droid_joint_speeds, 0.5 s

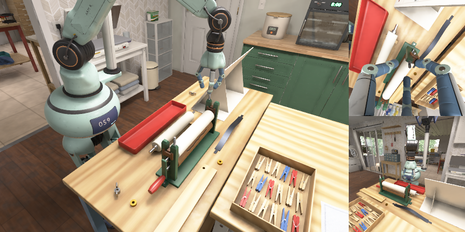R joints -28 28 91 -3 57 30, 471 249 229, -1 -1 -100, 100 0 -1, 43, tips 0 -29 147, 25 15 146, -26 15 146. Torso joints 315. Base. Camera 754 -429 598, -45 68 -58, 83 56 2

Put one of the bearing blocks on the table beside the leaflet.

[0.01, 0.18, 0.13, -0.01, -0.30, 0.01, 0.75, 0.000, 0.012, -0.002, -0.007, -0.005, 0.000, 0.008, -0.005, -0.001, 0.000, 0.000, 0.000, 0.000]
